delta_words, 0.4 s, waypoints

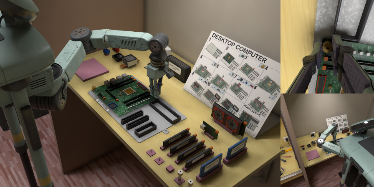R 75 867 1177, 0 100 -1, -70 -1 -71, 15. Base. Camera 1761, 0 60 80, 100 0 0

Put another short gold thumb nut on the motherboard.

R right 1 near 1 cw 56 close 5 B500500500
